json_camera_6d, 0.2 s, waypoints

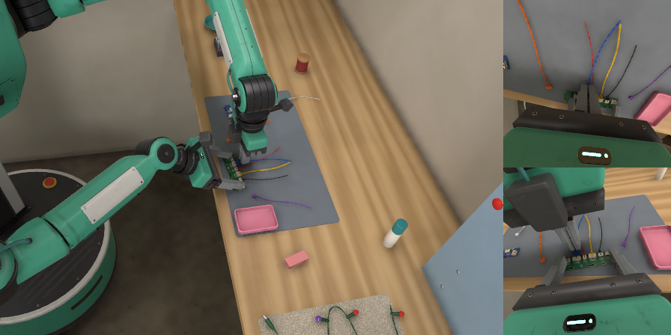R -46 4 1071, 74 15 66, 33 77 -54, 85. L -17 -25 1089, -12 61 79, 34 77 -54, 2. Camera 870, 10 -60 -79
{"right": {"position": [-0.046, 0.004, 1.071], "rotation": [0.589, -0.621, -0.518, 0.333, 0.770, -0.545], "gripper": 0.085}, "left": {"position": [-0.017, -0.025, 1.089], "rotation": [0.933, -0.204, 0.297, 0.341, 0.769, -0.541], "gripper": 0.002}}

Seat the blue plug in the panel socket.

{"right": {"position": [-0.046, 0.010, 1.078], "rotation": [0.603, -0.616, -0.508, 0.330, 0.772, -0.544], "gripper": 0.085}, "left": {"position": [-0.017, -0.021, 1.094], "rotation": [0.933, -0.204, 0.297, 0.340, 0.770, -0.540], "gripper": 0.006}}
